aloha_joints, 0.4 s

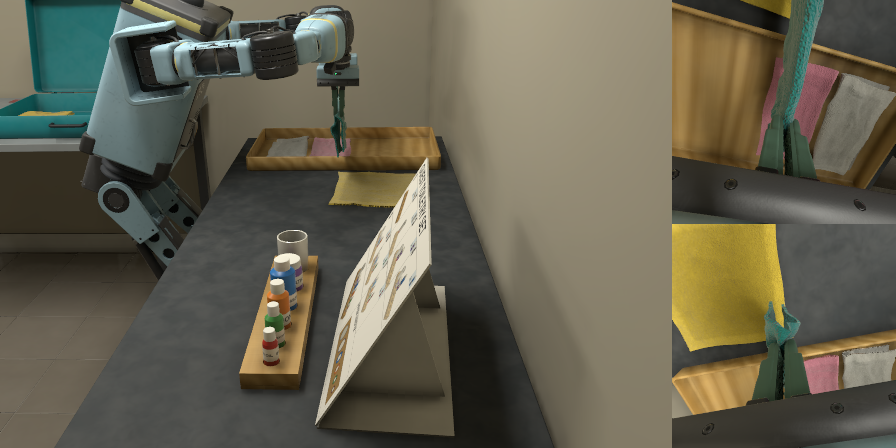R joints 121 33 -91 101 -83 92 -20, 493 -136 204, -1 0 -100, -100 5 1, 4. L joints 112 20 -80 93 89 -99 -20, 499 55 205, 0 -1 -100, -100 5 0, 4. Torso joints 432. Base. Camera 462 -1855 624, 1 92 -40, 100 -2 -2
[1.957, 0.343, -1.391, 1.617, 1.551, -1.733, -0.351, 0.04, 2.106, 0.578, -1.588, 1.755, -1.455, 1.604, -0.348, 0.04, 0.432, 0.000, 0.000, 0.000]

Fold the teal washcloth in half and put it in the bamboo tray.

[1.958, 0.340, -1.391, 1.617, 1.551, -1.736, -0.346, 0.02, 2.106, 0.583, -1.588, 1.760, -1.454, 1.604, -0.350, 0.01, 0.432, 0.010, 0.030, 0.012]
